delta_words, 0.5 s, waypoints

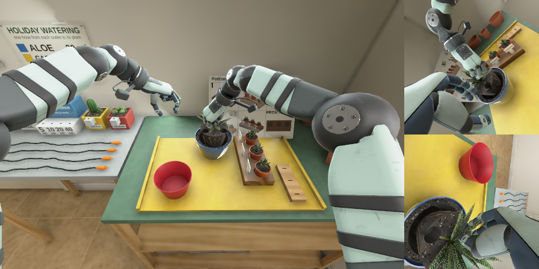R 48 366 508, 10 83 55, -84 36 -40, 2, tips 19 36 102, 19 55 104, 3 45 104, -8 36 46. L -111 287 459, 8 99 7, -94 10 -33, 36, tips 13 -15 104, 20 -64 105, 5 -64 105, -8 -34 55. Base. Camera 550, 0 65 76, 100 0 0

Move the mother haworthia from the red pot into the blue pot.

R right 1 down 48 near 1 tipaway 0 close 2t499525485i499491497m502486492r500500500 L right 1 open 1t500500500i500500500m500500500r500500499 B500500500
